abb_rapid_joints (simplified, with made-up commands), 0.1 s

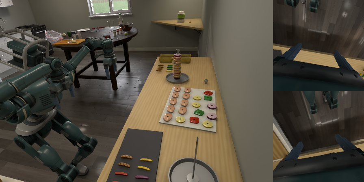R joints 133 36 -95 110 -51 97 -105, 334 -113 236, 0 0 -100, 0 100 0, 110. L joints 142 49 -122 97 123 -97 40, 427 273 224, 0 0 -100, 0 100 0, 110. Torso joints 263. Base. Camera 962 -726 704, -30 82 -50, 95 30 -9
T_ROB_R: MoveAbsJ [132.7,36.1,-94.9,110.4,-50.5,97.0,-104.6], v10, fine, tool0;
T_ROB_R: g_MoveTo 110.0;
T_ROB_L: MoveAbsJ [142.4,49.0,-121.5,96.6,122.8,-97.4,40.4], v10, fine, tool0;
T_ROB_L: g_MoveTo 110.0;
Set_torso [262.6];
Set_base [0.0,0.0,0.0];

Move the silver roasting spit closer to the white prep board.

! wait
